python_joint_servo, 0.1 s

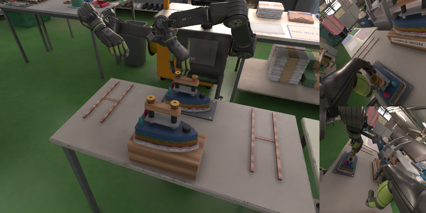R joints 120 65 -91 81 138 -88 -42, 438 -302 252, -3 20 -98, 33 93 18, 20, tips 16 22 106, 17 71 107, 6 44 74, -10 41 66, -22 39 59. L joints 137 -12 -105 83 121 -109 151, 359 -62 183, 1 1 -100, -37 -93 -1, 32, tips 15 -23 124, 24 -70 126, 7 -70 125, -10 -40 66, -22 -39 59. Torso joints 235. Base. Camera 1165 142 667, -72 -26 -64, -34 94 0
right.servo_j([2.089, 1.141, -1.589, 1.415, 2.405, -1.544, -0.736])
right.gripper.move(0.020)
right.move_thumb(0.016, 0.022, 0.106)
right.move_index(0.017, 0.071, 0.107)
right.move_middle(0.006, 0.044, 0.074)
right.move_ring(-0.010, 0.041, 0.066)
right.move_little(-0.022, 0.039, 0.059)
left.servo_j([2.383, -0.214, -1.825, 1.450, 2.117, -1.906, 2.627])
left.gripper.move(0.032)
left.move_thumb(0.015, -0.023, 0.124)
left.move_index(0.024, -0.070, 0.126)
left.move_middle(0.007, -0.070, 0.125)
left.move_ring(-0.010, -0.040, 0.066)
left.move_little(-0.022, -0.039, 0.059)
torso.move(0.235)
base.move(0.000, 0.000, 0.000)

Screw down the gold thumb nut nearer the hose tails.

right.servo_j([2.090, 1.142, -1.589, 1.418, 2.406, -1.543, -0.735])
right.gripper.move(0.021)
right.move_index(0.016, 0.071, 0.107)
right.move_middle(0.006, 0.044, 0.073)
right.move_little(-0.021, 0.039, 0.059)
left.servo_j([2.322, -0.244, -1.822, 1.344, 2.180, -2.006, 2.789])
left.gripper.move(0.031)
left.move_index(0.024, -0.070, 0.125)
left.move_middle(0.007, -0.071, 0.125)
left.move_ring(-0.010, -0.040, 0.065)
left.move_little(-0.021, -0.039, 0.059)
